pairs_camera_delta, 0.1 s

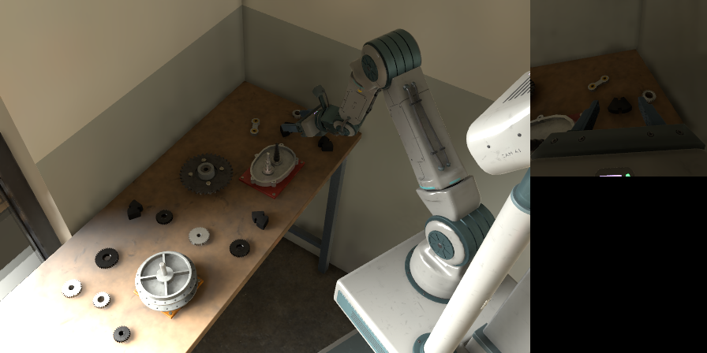R 89 -167 1562, -60 -8 80, 69 -56 46, 70. Camera 1150, 0 -65 -76

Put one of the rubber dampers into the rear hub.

position x=-8 y=+0 z=+13 rotation rx=+0.0 ry=+0.0 rz=+0.0
